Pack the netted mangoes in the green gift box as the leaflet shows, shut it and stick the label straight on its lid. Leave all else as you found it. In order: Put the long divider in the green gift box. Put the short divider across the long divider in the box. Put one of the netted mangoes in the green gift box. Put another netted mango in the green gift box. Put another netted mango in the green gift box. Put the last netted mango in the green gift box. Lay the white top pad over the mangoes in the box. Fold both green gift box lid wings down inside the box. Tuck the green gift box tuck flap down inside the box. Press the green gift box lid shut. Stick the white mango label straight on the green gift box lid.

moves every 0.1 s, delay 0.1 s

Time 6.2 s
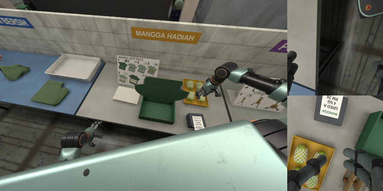C558 R604645339500600500402500479028t500477646i512522647m488522647e635564271 L421673281494596529490528404126t500575645i512426647m488426647e429620185 E488558

B473458524
B476464521
B482472517
B487480512
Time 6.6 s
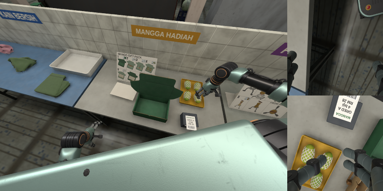C558 R603645339500600500402500479028t500477646i512522647m488522647e633564271 L421673281493596529490528405126t500575645i512426647m488426647e426620186 E488558

B493489506
B500494503
B510491502
B521481503
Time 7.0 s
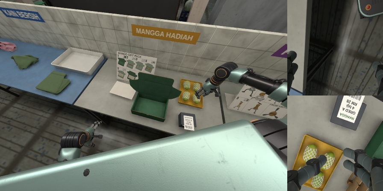C558 R604644340500600500402500478028t500477646i512522647m488522647e636564271 L422674282494596529490528405126t500575645i512426647m488426647e430620186 E488558

B531470505
B538463506
B542459507
B542459507
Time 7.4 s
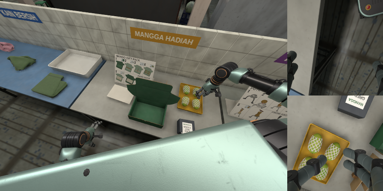C558 R603646339500600500402500479028t500477646i512522647m488522647e633564267 L421673281494596528490528404126t500575645i512426647m488426647e427620182 E488558

B538463506
B529472504
B517483503
hold
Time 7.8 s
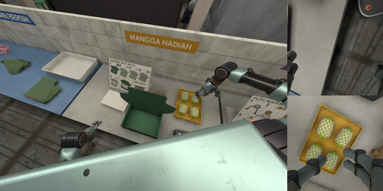C558 R603646338500600499402500479028t500477646i512522647m488522647e634563268 L421673279493596528490527404126t500575645i512426647m488426647e427619181 E488558

hold
hold
hold
hold
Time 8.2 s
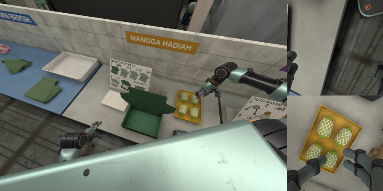C558 R604645340500600500402500478028t500477646i512522647m488522647e636564272 L422673281494596529490528405126t500575645i512426647m488426647e430620186 E488558

hold
hold
hold
hold
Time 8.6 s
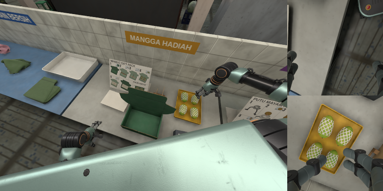C558 R603646339500600500402500479028t500477646i512522647m488522647e635564270 L421673280494596528490528404126t500575645i512426647m488426647e429620184 E488558

R494501500500501500500
R489507505500503500500
R485510509500504501500
R486510509500504500500
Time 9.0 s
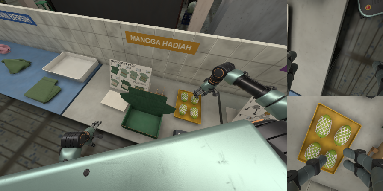C558 R599648342499600499402499483028t500477646i512522647m488522647e630584269 L422673281494596528490528404126t500575645i512426647m488426647e429620185 E488558

R486510508500503500500
R482511510500504500500
R473517515501507500500
R466522520501509500500
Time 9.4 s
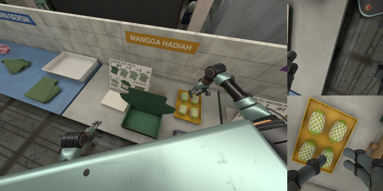C558 R591655348498600500400498491028t500477646i512522647m488522647e617602272 L422673281494596528490528404126t500575645i512426647m488426647e430620185 E488558

R459527525500510501500
R453529529500511501500
R450530531501512501500
R449531532501512501500
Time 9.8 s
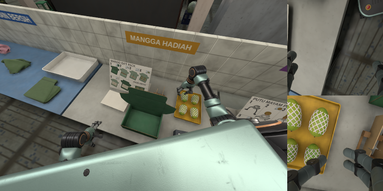C558 R574666358496600500400496505028t500477646i512522647m488522647e589619281 L422673281494596528490528404126t500575645i512426647m488426647e430620184 E488558

R449532532501513501500
R451531531501513500500
R455534529502512501500
R463534524502511501500
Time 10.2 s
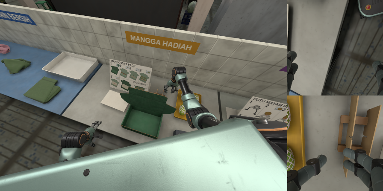C558 R553680372495600500403495522028t500477646i512522647m488522647e566619293 L422673281494596528490528404126t500575645i512426647m488426647e430620184 E488558

R476526515501508501500
R490512506501504500500
hold
hold
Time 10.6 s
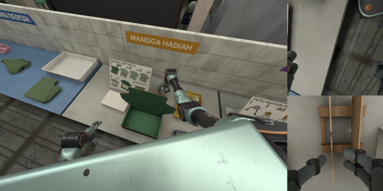C558 R547687376495600501404494529028t500477646i512522647m488522647e560616297 L422674280494596528490528404126t500575645i512426647m488426647e430620184 E488558

R502499499
hold
R501503500
R504518501501502500500
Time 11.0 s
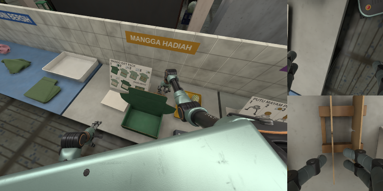C558 R547687376495600502405494529028t500477646i512522647m488522647e560616297 L422673281494596528490528404126t500575645i512426647m488426647e430620184 E488558

R506530501
R504528500500502500500
R501518499t500506500i500495500m500495500
R500510499
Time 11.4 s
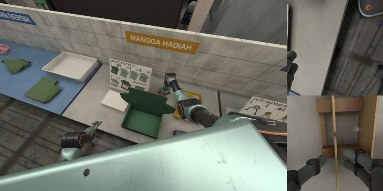C558 R548699376495600502405494532024t500479646i512520647m488520647e559613301 L422673280494596528490528404126t500575645i512426647m488426647e430620184 E488558

R500505499t500506500i500495500m500495500
Rt500506500i500495500m500495500
Rt500506500i500495500m500495500
Rt500506500i500495500m500495500
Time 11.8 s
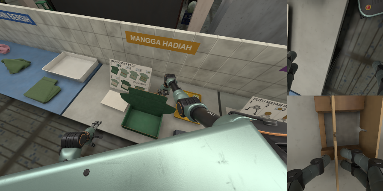C558 R548700377495600502405494532011t500486646i512514647m488514647e559613302 L422673280494596528490528404126t500575645i512426647m488426647e430620184 E488558

Rt500506500i500495500m500495500
Rt500506500i500495500m500495500
Rt500506500i500495500m500495500
Ri500495500m500495500
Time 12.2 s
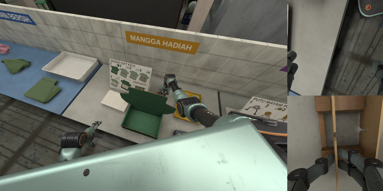C558 R548700377495600502405494532001t500492646i512510647m488510647e559613301 L422673280494596528490528404126t500575645i512426647m488426647e430620184 E488558

Rt500502499i500499499m500499499
R501498498t500509495i500493497m500493497
Rt500516491i500489494m500488494
R501498498t500520489i500485493m500485493
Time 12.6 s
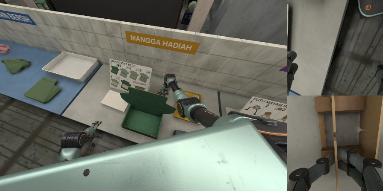C558 R548700377495600502405494532000t500494645i512509647m488509647e559613301 L422673280494596528490528404126t500575645i512426647m488426647e430620184 E488558

Rt500518490
hold
hold
R500491499
R500477499
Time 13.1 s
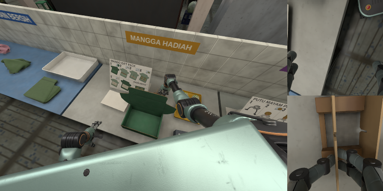C558 R548698376495600502405494532000t500494645i512509646m488509646e559614300 L422673280494596528490528404126t500575645i512426647m488426647e430620184 E488558

R509465504500502500500
R522457512500505501500
R536456518500506501500
R546460519500505500500
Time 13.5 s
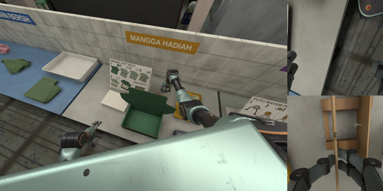C558 R557682381494600503407494537000t500494645i512509646m488509646e566613301 L422673281494596528490528404126t500575645i512426647m488426647e430620185 E488558

R552464512
R554466502500501500500
R552468485500501500500
R545473468500501501500
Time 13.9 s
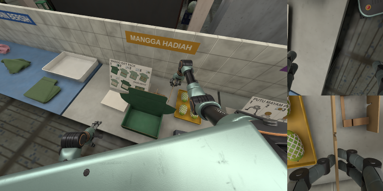C558 R578668382494600503408494539000t500494645i512509646m488509646e581610300 L422673280494596528490528404126t500575645i512426647m488426647e430620184 E488558

R536479452500503500500
R523486442500504500500
R510492437500507501500
R501496434500510501500
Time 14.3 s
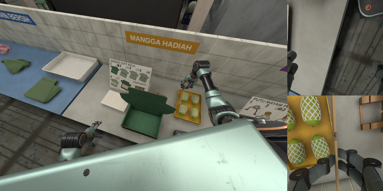C558 R589662361495600504411493545000t500494645i512509646m488509646e603611280 L422673281494596528490528404126t500575645i512426647m488426647e429620184 E488558

R494499433499515501500
R489501434499520501500
R485503436500525501500
R481504437500529501500
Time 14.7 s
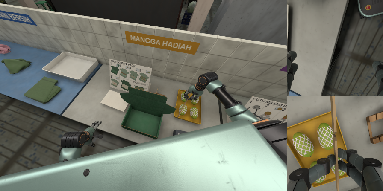C558 R586662333496600506426493567000t500494645i512509646m488509646e624598259 L422673281494596528490528404126t500575645i512426647m488426647e430620185 E488558

R478505442499531502500
R477505447499532502500
R478505453500532501500
R478505458500532501500
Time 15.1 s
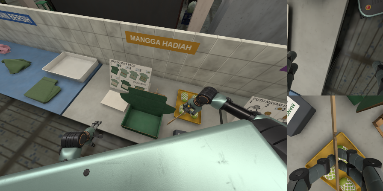C558 R577664311498600507462493592000t500494645i512509646m488509646e630588250 L422673281494596528490528404126t500575645i512426647m488426647e430620185 E488558

R477505461500532501500
R476505464500531501500
R476505470500529500500
R476504479500524500500
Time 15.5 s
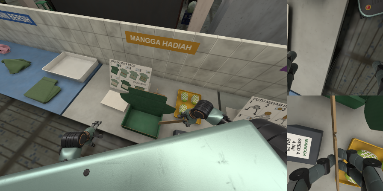C558 R568667297500600508506492600000t500494645i512509646m488509646e616604230 L422673281494596528490528404126t500575645i512426647m488426647e430620185 E488558

R475503484500521500500
R476501492499521500500
R479496505499523500500
R484493513499520500500
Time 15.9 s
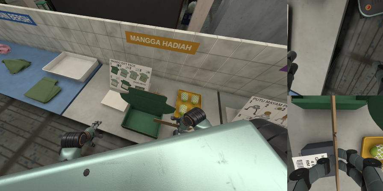C558 R559667294502600507537492593000t500494645i512509646m488509646e588619217 L422673281494596529490528404126t500575645i512426647m488426647e430620186 E488558

R491495510500512500500
hold
R501499500500500499500
hold
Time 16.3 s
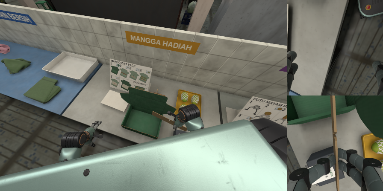C558 R556666296504600507547493588000t500494645i512509646m488509646e579623218 L422673281494596528490528404126t500575645i512426647m488426647e430620185 E488558

hold
B500503502
R500500500 B498513511
B496528525
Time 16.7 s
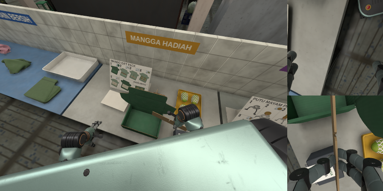C558 R556666296504600506546493588000t500494645i512509646m488509646e577623218 L421673281494596528490528404126t500575645i512426647m488426647e428620184 E488558

B493542537
B492551544
B492550542
B493543536
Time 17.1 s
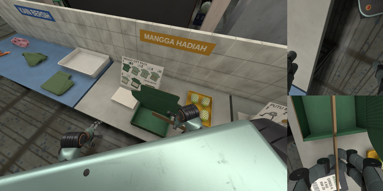C558 R556666296504600506547493588000t500494645i512509646m488509646e575623218 L421674281494596528490528404126t500575645i512426647m488426647e427620183 E488558

B495529525
hold
Rt500517491i500485493m500485493
hold
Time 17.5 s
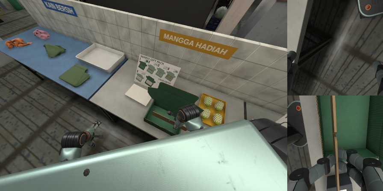C558 R558665297505600507546492588000t500494645i512509646m488509646e583622220 L424674282494596529490528405126t500575645i512426647m488426647e435620187 E488558

R502500501500500501500
R495498499
hold
hold
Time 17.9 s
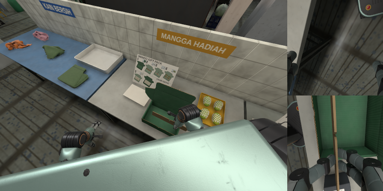C558 R556666296504600507547493588000t500494645i512509646m488509646e579622218 L422674281494596528490528404126t500575645i512426647m488426647e430620185 E488558

hold
hold
hold
R500502503
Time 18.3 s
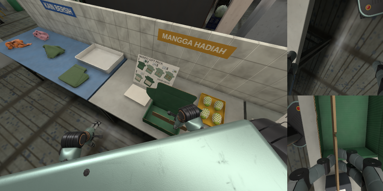C558 R556666296503600507546493588000t500494645i512509646m488509646e579622218 L422673281494596528490528404126t500575645i512426647m488426647e429620185 E488558

R496511518t500513494i500488495m500488495
R493522534501500500500t500510496i500491496m500490496
R492530541t500508497i500492497m500492497
R494535536501499500500t500507497i500493497m500493497
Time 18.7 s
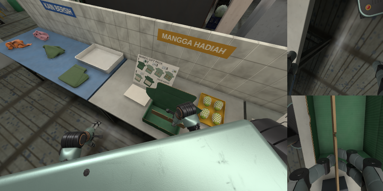C558 R555672306503600507546492588000t500493646i512509646m488509646e574627229 L422673281494596529490528404126t500575645i512426647m488426647e430620185 E488558

R497539521t500506497i500494497m500494497
R500542506t500505498i500495498
R501541499m500495498
R500537497t500505498
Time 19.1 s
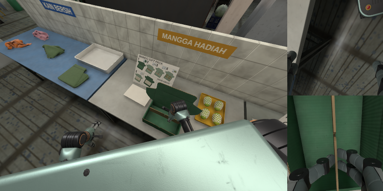C558 R553692313503600507546492589000t500493646i512509646m488509646e570629232 L422673281494596528490528404126t500575645i512426647m488426647e430620185 E488558

R500528499i500496498m500496498
R500518500t500503499i500497499m500497499
R500509500t500501500i500499500m500499500
Rt500499500i500501500m500501500
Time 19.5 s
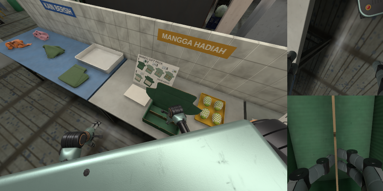C558 R553700313503600508546492589000t500493646i512509647m488509646e569629232 L422673281494596528490528404126t500575645i512426647m488426647e430620185 E488558

Rt500498500i500502500m500502500
Rt500497500i500503500m500503500
hold
Rt500496500i500501500m500501500
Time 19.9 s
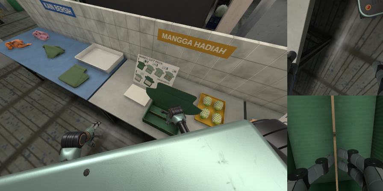C558 R553700313503600508546491589005t500490646i512512647m488512647e569629232 L422673281494596528490528404126t500575645i512426647m488426647e430620185 E488558

Ri500499500m500499500
Rt500498499i500499500m500499500
Rt500500499
hold
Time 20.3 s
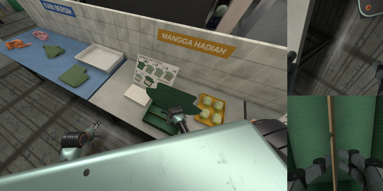C558 R553700313503600508546491589007t500487645i512511647m488511647e569629232 L422673281494596528490528404126t500575645i512426647m488426647e430620185 E488558

hold
Rt500496500i500504500m500504500
Rt500494500i500506500m500506500
Rt500495500i500505500
Rm500503500
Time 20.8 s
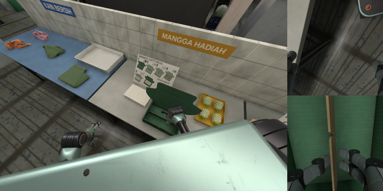C558 R553700313503600508546491589015t500483645i512515647m488515647e569629232 L422673281494596528490528404126t500575645i512426647m488426647e430620185 E488558

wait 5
R500500500
hold
hold
hold
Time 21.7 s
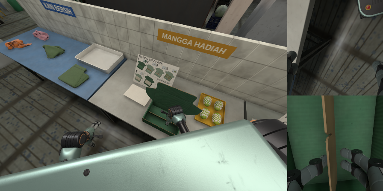C558 R553701313503600508546491589018t500482645i512517647m488517647e569629232 L422673281494596528490528404126t500575645i512426647m488426647e430620185 E488558

R501500501
R502501502t500504500i500495500m500495500
Rt500505500i500494500
Rm500495500
R500499500t500505500i500494500m500494500
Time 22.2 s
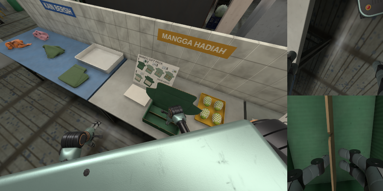C558 R553701314503600508546492589008t500486645i512512647m488512647e569629233 L422673281494596528490528404126t500575645i512426647m488426647e430620185 E488558

Rt500505500i500494500m500495500
Rt500505500i500494500m500494500
Rt500505500i500495500m500494500
Rt500503499i500496499m500497499
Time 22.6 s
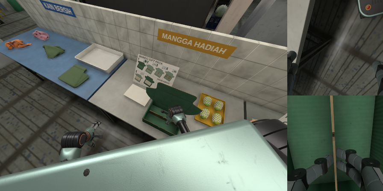C558 R553701314503600508546491588000t500490646i512507648m488507648e569629233 L422673281494596528490528404126t500575645i512426647m488426647e430620185 E488558

Rt500510495i500491496m500493496
Rt500517491i500486493m500488493
Rt500518490i500485492m500486493
Rt500519490i500484492m500485493
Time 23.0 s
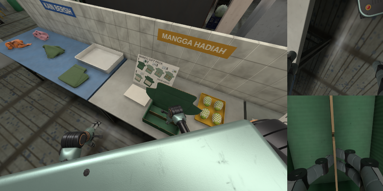C558 R553701314503600508546491588000t500492645i512506647m488506646e569629233 L422673281494596528490528404126t500575645i512426647m488426647e430620185 E488558

hold
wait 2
R500496500
R500494500
R500495499
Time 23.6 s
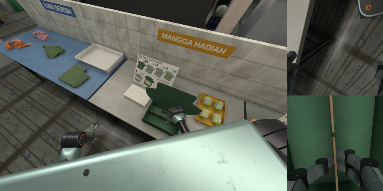C558 R553700314503600508546491588000t500492645i512506647m488506646e569629233 L422673281494596528490528404126t500575645i512426647m488426647e430620185 E488558

hold
hold
hold
R500500499500501500500t500514493i500488494m500489495
R499501499t500511495i500490496m500491497
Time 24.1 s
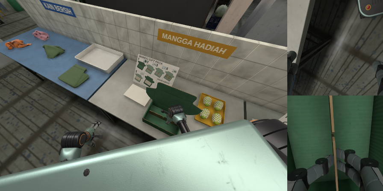C558 R553700314503600508546491588000t500492645i512506647m488506646e569629233 L422673281494596528490528404126t500575645i512426647m488426647e430620185 E488558

R499502499t500509496i500492496m500493497
R500503500t500506497i500494497m500495498
R500503500t500502499i500498499m500498499
Rt500499500i500501500m500501500
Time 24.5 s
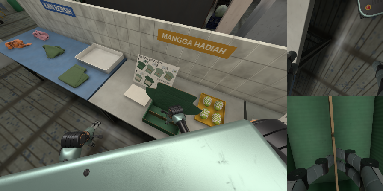C558 R553701314504600508547492588000t500491645i512506647m488507647e569629233 L422673281494596528490528404126t500575645i512426647m488426647e430620185 E488558

Rt500498500i500502500m500502500
Rt500497500i500503500m500503500
hold
Ri500503500
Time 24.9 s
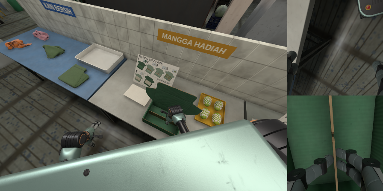C558 R553701314503600508547491588005t500488645i512509647m488510647e568629233 L422673281494596528490528404126t500575645i512426647m488426647e430620185 E488558

Rt500501500m500502500
Rt500501500
Rt500501500
Rt500499500
Rt500499500
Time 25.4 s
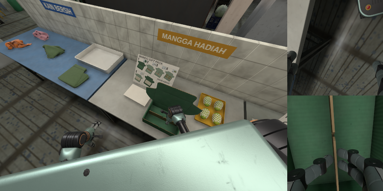C558 R553701314503600508547491588007t500488645i512511647m488511647e568629233 L422673281494596528490528404126t500575645i512426647m488426647e430620185 E488558

Rt500496500i500504500m500503500
Rt500494500i500506500m500506500
Rm500505500
hold
hold
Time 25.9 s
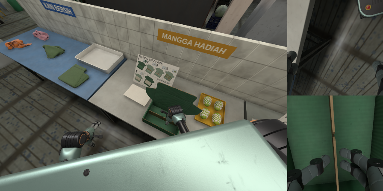C558 R553701314503600508547491588018t500482645i512517647m488517647e568629233 L422673281494596528490528404126t500575645i512426647m488426647e430620185 E488558

hold
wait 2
R500487499
R500473498500501500500
R500462497500503500500
